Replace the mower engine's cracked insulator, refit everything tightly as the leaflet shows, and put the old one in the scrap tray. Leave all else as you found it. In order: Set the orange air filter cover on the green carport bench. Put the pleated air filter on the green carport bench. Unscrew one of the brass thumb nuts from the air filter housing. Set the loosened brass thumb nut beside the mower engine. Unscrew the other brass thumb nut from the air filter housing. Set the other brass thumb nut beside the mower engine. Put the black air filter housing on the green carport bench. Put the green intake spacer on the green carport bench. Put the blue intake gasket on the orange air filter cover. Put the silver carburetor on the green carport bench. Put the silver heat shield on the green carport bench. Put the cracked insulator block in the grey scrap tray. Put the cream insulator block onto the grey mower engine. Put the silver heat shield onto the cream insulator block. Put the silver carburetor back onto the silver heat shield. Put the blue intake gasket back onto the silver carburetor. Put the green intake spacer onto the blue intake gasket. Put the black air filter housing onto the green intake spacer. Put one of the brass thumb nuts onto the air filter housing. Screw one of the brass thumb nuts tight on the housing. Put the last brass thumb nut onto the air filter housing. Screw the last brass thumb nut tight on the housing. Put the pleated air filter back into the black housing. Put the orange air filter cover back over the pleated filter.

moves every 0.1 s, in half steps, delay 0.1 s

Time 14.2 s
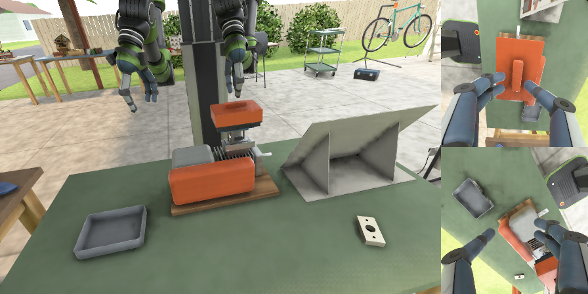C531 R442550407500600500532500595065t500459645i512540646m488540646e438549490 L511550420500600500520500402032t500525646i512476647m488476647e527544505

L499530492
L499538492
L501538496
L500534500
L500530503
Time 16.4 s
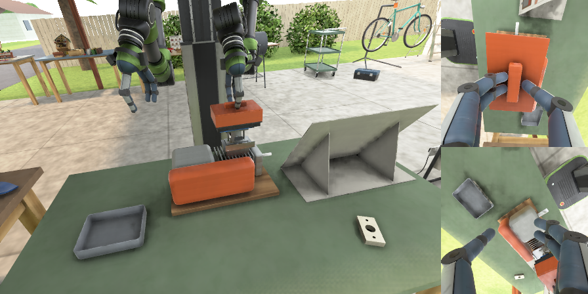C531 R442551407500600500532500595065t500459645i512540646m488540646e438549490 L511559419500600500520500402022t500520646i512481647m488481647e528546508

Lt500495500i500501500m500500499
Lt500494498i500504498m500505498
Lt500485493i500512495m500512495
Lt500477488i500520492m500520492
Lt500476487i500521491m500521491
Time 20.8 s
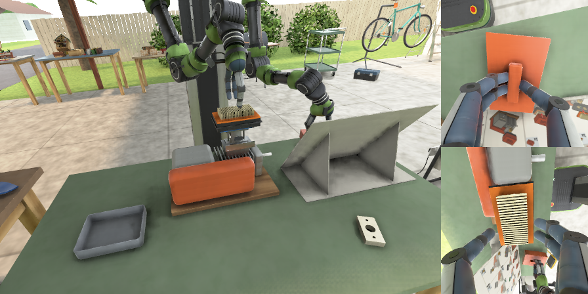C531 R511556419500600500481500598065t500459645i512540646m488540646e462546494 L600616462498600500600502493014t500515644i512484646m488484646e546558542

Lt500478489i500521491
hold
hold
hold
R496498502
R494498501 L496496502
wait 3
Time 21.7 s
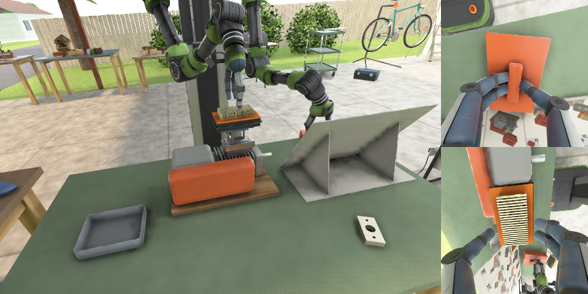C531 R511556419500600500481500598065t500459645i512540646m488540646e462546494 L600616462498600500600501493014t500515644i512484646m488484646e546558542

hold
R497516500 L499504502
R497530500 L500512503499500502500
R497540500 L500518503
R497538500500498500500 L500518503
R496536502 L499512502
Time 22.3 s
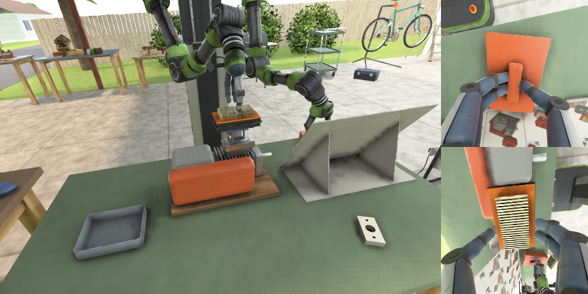C531 R511560419500600500481500598065t500459645i512540646m488540646e461547495 L600618463498600500600502493014t500515644i512484646m488484646e546558542

R496530502
R496520502
R499510502
hold
hold
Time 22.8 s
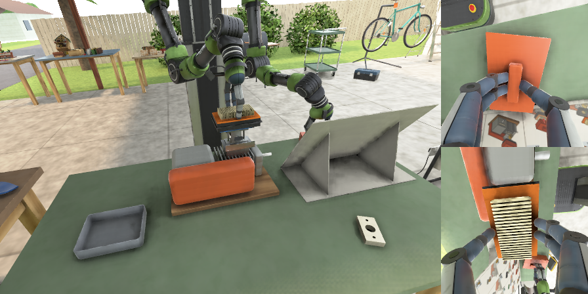C531 R510566419500600500480500598065t500459645i512540646m488540646e459548497 L600619463498600499600502493014t500515644i512484646m488484646e546558542

Rt500504500i500496500m500496500 Lt500483493i500516494m500516494
Rt500505500i500495500m500495500 L498500503t500494498i500506498m500506498
Rt500505500 Lt500501500i500499500m500499500
Rt500505500i500495500m500495500 L498498503t500502500i500498500m500498500
Rt500505500i500495500m500495500 L499496502t500503500i500497500m500497500
Rt500505500i500495500m500495500 L499492502t500504500i500496500m500496500
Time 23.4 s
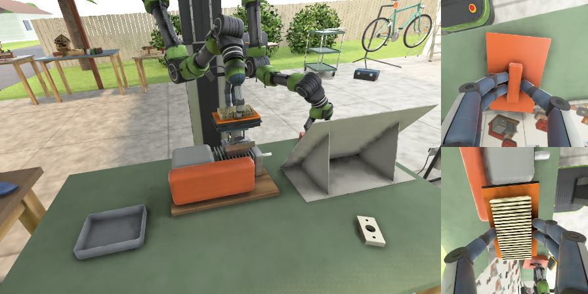C531 R510566419500600500480500598057t500464645i512537647m488538646e459548497 L600619463498600499600502493018t500517645i512482647m488482647e546558542

Rt500499500i500495500m500495500 L499484502t500507500i500495500m500495500
Ri500495500m500495500 L497480500
Ri500499500m500495500 L496478502t500504501
Ri500501500m500495500 L497482500
Ri500501500m500495500 L499488502i500499500m500499500
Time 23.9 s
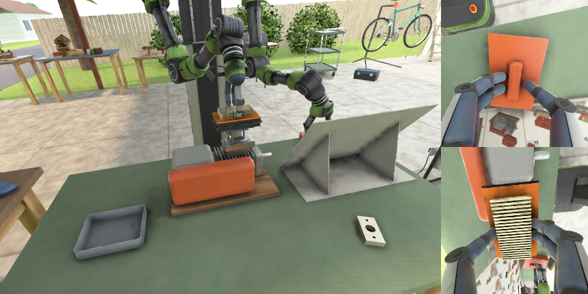C531 R510566419500600500480500598053t500464645i512533647m488534647e459548497 L600616463498600499600502493030t500524645i512477647m488477647e546558542

Rm500495500
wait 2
Rm500495500
hold
Rt500501500i500499500m500499500
Rt500507499i500494499m500494499
Rt500513498i500490498m500489498
Rt500517496i500487497m500485497
hold
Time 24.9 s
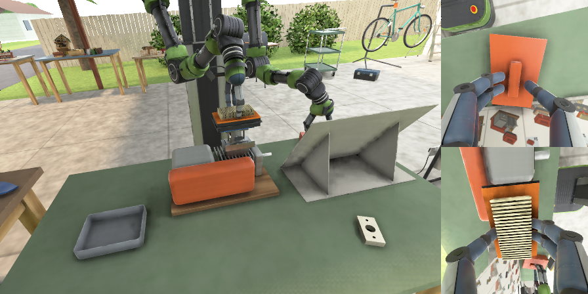C531 R511566419500600500480500598049t500467645i512533646m488533646e459548497 L600615463498600499600502493032t500525646i512476647m488476647e546558542

Rt500516496i500486497m500485497
L497494500t500504500i500496500m500496500
R497494500 L497472500t500513500i500488500m500488500
R497488500 L496442499500502500500t500520500i500480500m500480500
R497474500 L488408496500504500500t500518500i500482500m500482500
R493460503498502499500 L477386494501508498500
R466456503498510499500 L465372488500512497500
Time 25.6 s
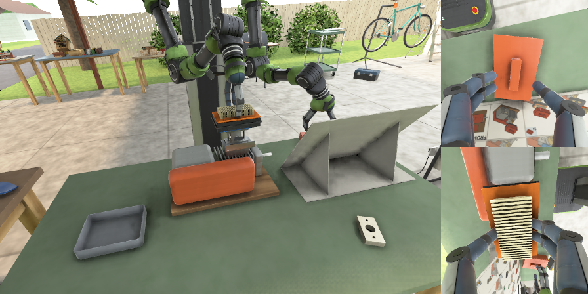C531 R510564419500600500480500598049t500467645i512533646m488532646e460548497 L600608462498600499600502493066t500542646i512459647m488459647e546558542

R432458504500518500500 L449370482501518496500
R393470503500528500500 L433376473499524494500
R368482503501534498500 L420386468500528493500
R354494503503538500500 L406398464499534492500
R351500504502540501500 L395410458499538492500
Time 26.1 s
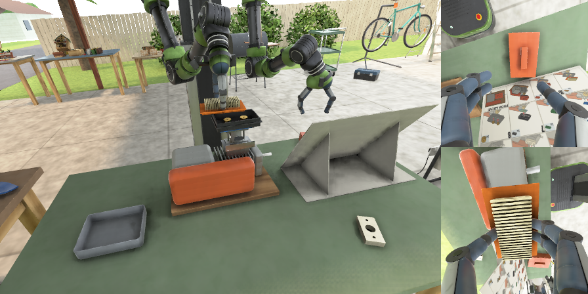C531 R497558419500600499492501600049t500467645i512532646m488532646e455549497 L590584458501600499598499480075t500547646i512454647m488454647e545558539

R348504504502542501500 L387422455497542491500
R350506505502542501500 L382434452497544491500
R350510505500540500500 L376446450494546491500
R350516505502540501500 L373456448494546491500
R351520504499540502500 L372464450494548491500
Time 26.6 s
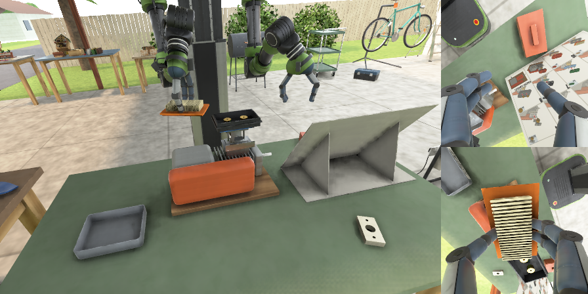C531 R467558419501600501520499598049t500467645i512532646m488532646e444553501 L568568449508600496588491454075t500547646i512454647m488454647e542557534

R353524505500540503500 L371470447493548493500
R356532504500540503500 L371478447491548491500
R356536504502540501500 L372484450490548493500
R358546504500540500500 L372488450490548493500
R361552503500538500500 L372494450489548495500
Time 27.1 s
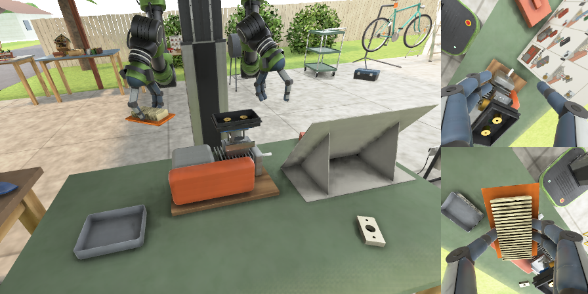C531 R438564420501600501546499589049t500467645i512532646m488532646e436555506 L543563438512599488568483428075t500547646i512454647m488454647e536556530

R367562505499536502500 L375498449489548495500
R372572506499534502500 L382504452489544495500
R380582504499532502500 L406516464492536497500
R387594504499530502500 L432526475494526498500
R402606505499528502500 L461522485494516501500
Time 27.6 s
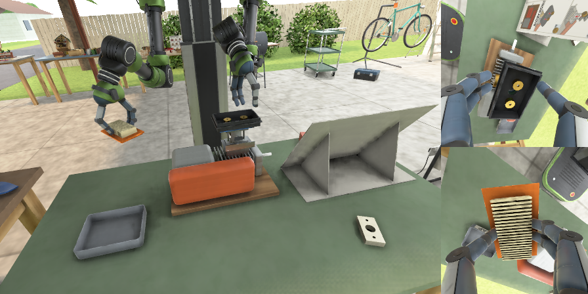C531 R411577420502600501567498574049t500467645i512532646m488532646e430557511 L519563427511597478542476412075t500547646i512454647m488454647e531554527

R413616505499524502500
R429624504499520502500
R442632503499516502500
R459636503499512502500 L502500504500500500500
R473634503499508502500
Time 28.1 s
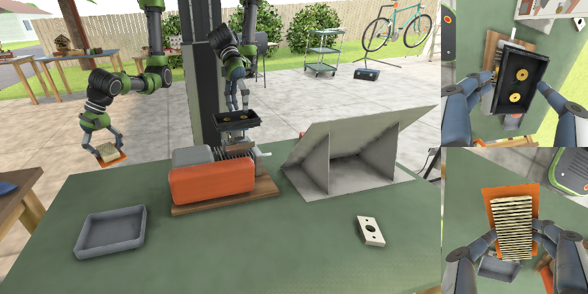C531 R394600420502600501578498562049t500467645i512532646m488532646e428557514 L514566425509596476536474410075t500547646i512454647m488454647e530555527

R486616502
R494592501
R502558501
L502498501
R502510501500500500500
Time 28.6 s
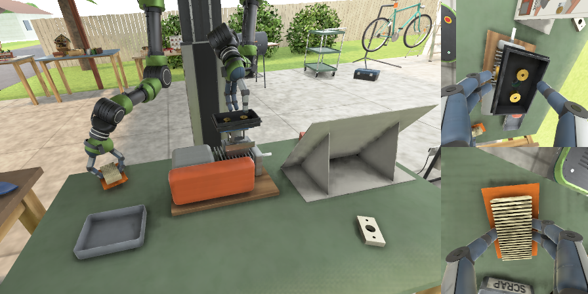C531 R390622420501600501580498559049t500467645i512532646m488532646e427557513 L514566425510597476536474410075t500547646i512454647m488454647e530555527

hold
hold
hold
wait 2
R503496502 L505498503
hold
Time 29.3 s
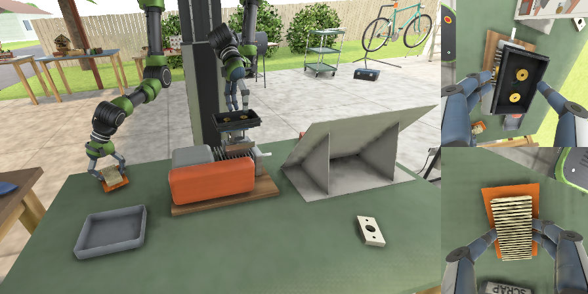C531 R390624420501600501580498559049t500467645i512532646m488532646e427557513 L514566425510597476536474410075t500547646i512454647m488454647e530554527

R503496502 L505500503
R503496502
hold
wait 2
R502504501 L502512504
R500510503 L502526504
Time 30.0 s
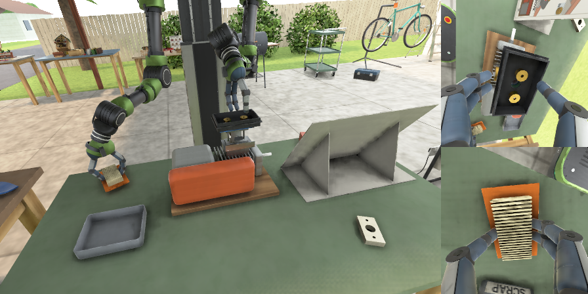C531 R390624420501600501580498559049t500467645i512532646m488532646e427557513 L514566425510597476536474410075t500547646i512454647m488454647e530555527

R500514503 L502538504
R502514504 L500540503
R502510504 L500540503
R503504502499500502500 L502538504
R502500501 L513526516
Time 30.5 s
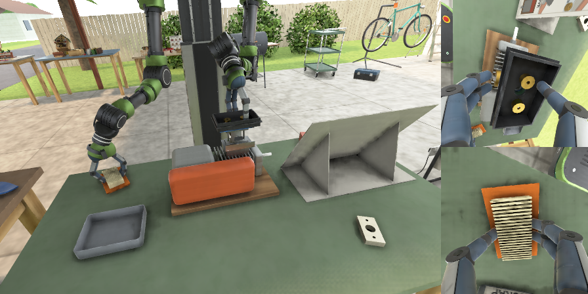C531 R390627420501600501580498559048t500467645i512533646m488532646e427557513 L514574425510597476536474410075t500547646i512454647m488454647e531555530

L522514532
L521506544
L511500547
L495500545
L479498541t500495500
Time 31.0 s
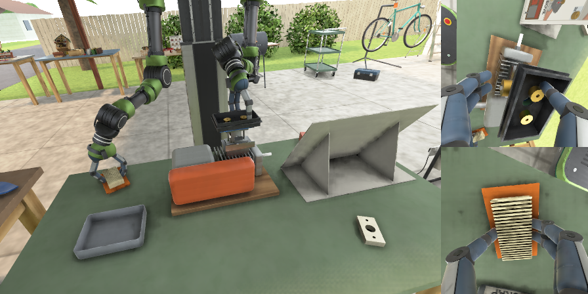C531 R391627420501600501580499560048t500467645i512532646m488532646e427557513 L517576431510596476536474410080t500552646i512454647m488454647e534557536

L463498525t500493500
L453498508t500492500
L450498487t500493500
L454500468t500496500
L475500456t500501500
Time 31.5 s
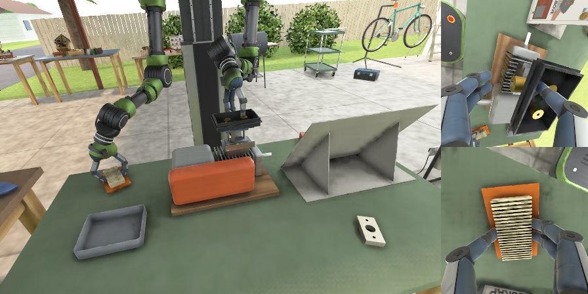C531 R391626421501600500580499560048t500467645i512532646m488532646e427557513 L512576435510596475537473411070t500541645i512454647m488454647e533557538

L499500456t500504500
L525500464t500508500
L539500476t500509501
L536500486t500511501
Lt500510500
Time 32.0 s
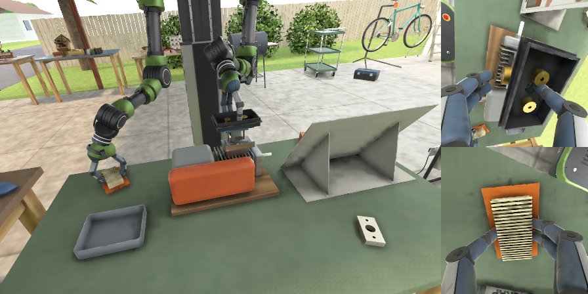C531 R390627420501600501580499559048t500467645i512533646m488533646e427557513 L511576427509596475534474410073t500544646i512454647m488454647e531556532

L515498503
hold
Lt500498500
Lt500497500
Lt500497500
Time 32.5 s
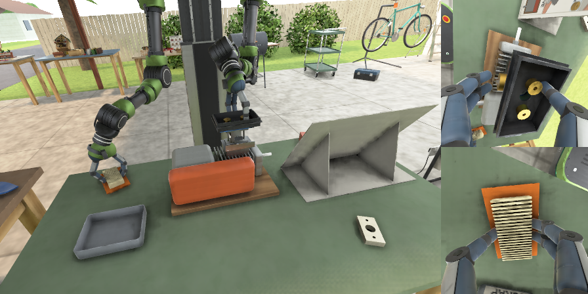C531 R391627420501600501580499560048t500467645i512533646m488532646e427557513 L514576427510597476536474410079t500550645i512454647m488454647e532556532

Lt500497500
Lt500497500
L499500502t500497500
Lt500497500
hold
Lt500496501
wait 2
Rt500508499i500493499m500492499 L512498514
Rt500499500i500499500m500499500 L523498523t500496500
Rt500498500i500501500m500502500 L524500536
